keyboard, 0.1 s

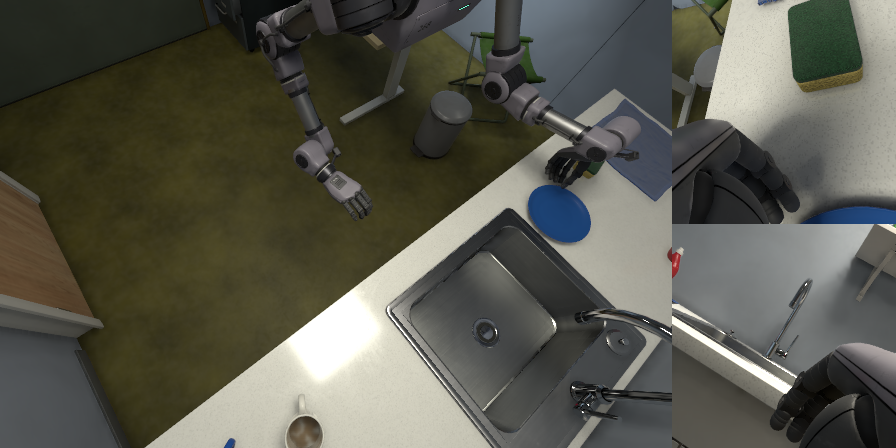R 158 889 458, 52 77 -36, 53 -62 -57, 31, tips 15 24 124, 23 70 125, 5 70 125, -13 70 122, -33 71 109. L 795 840 555, -11 88 -47, -19 -48 -86, 21, tips 15 -29 124, 22 -65 125, 5 -64 125, -12 -65 122, -32 -66 109. Base. Camera 1791, 8 91 41, 100 -9 0

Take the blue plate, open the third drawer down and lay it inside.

L> a1 f5 s3 i1
